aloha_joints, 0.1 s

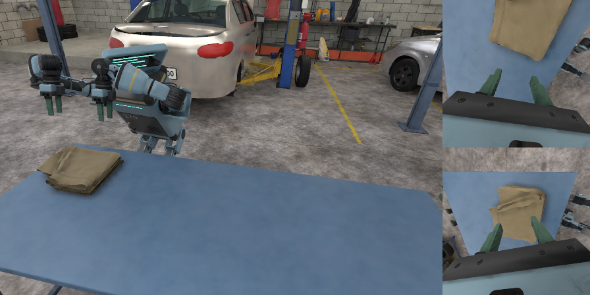R joints 150 25 -78 85 -79 107 132, 543 -115 1100, 23 3 -97, -91 -36 -23, 60. L joints 151 28 -76 92 102 -111 -11, 513 130 1100, 23 3 -97, -95 -20 -23, 60. Torso joints 289. Base. Camera 1369 927 1588, -82 -26 -51, -31 95 2
[2.628, 0.481, -1.327, 1.600, 1.779, -1.929, -0.195, 0.55, 2.620, 0.432, -1.353, 1.477, -1.383, 1.864, 2.301, 0.55, 0.289, 0.000, 0.000, 0.000]

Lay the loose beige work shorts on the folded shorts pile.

done
